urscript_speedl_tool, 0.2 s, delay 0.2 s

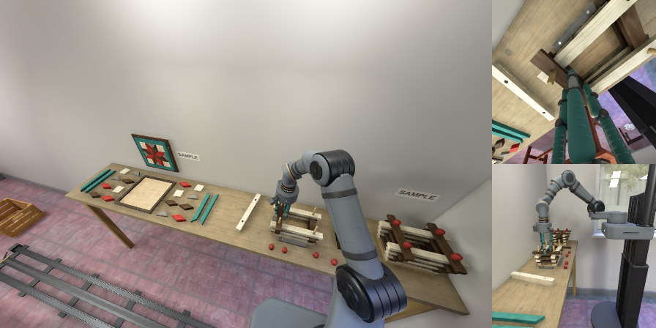R 190 751 501, 0 100 0, 96 0 -27, 40. Base. Camera 869, 0 64 77, 100 0 0

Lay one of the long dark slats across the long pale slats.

speedl(in_tool([-0.002, 0.000, 0.001, 0.00, 0.00, 0.00]), a=5)
rq_move(193)
set_base([0.000, 0.000, 0.00])
